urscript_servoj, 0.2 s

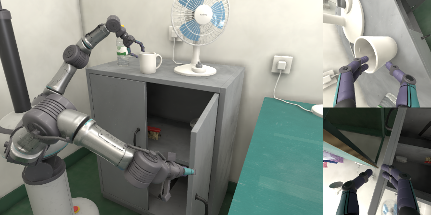R joints 151 37 -23 79 -125 47 -39, 439 -379 296, 78 37 -51, -58 73 -36, 15, tips 0 -13 96, 8 13 97, -8 13 97. L joints 147 20 55 39 -63 -86 19, 441 233 517, 65 9 -76, -75 -10 -65, 29, tips 0 20 96, 8 -20 97, -8 -20 97. Torso joints 22. Camera 231 -818 677, 27 88 -38, 96 -29 0
servoj([2.6330, 0.6403, -0.3981, 1.3715, -2.1784, 0.8139, -0.6793]) # right
rq_move(209) # right
set_thumb([0.000, -0.013, 0.096]) # right
set_index([0.008, 0.013, 0.097]) # right
set_middle([-0.008, 0.013, 0.097]) # right
servoj([2.5667, 0.3494, 0.9657, 0.6880, -1.0996, -1.5036, 0.3399]) # left
rq_move(168) # left
set_thumb([0.000, 0.020, 0.096]) # left
set_index([0.008, -0.020, 0.097]) # left
set_middle([-0.008, -0.020, 0.097]) # left
set_torso([0.022])

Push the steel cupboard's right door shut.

servoj([2.5548, 0.6380, -0.3602, 1.2429, -2.1335, 0.8841, -0.5271]) # right
set_index([0.008, 0.012, 0.097]) # right
set_middle([-0.008, 0.014, 0.097]) # right
servoj([2.6459, 0.4026, 0.9557, 0.8286, -1.1140, -1.4659, 0.4075]) # left
rq_move(157) # left
set_thumb([0.000, 0.021, 0.096]) # left
set_index([0.008, -0.021, 0.097]) # left
set_middle([-0.008, -0.021, 0.097]) # left
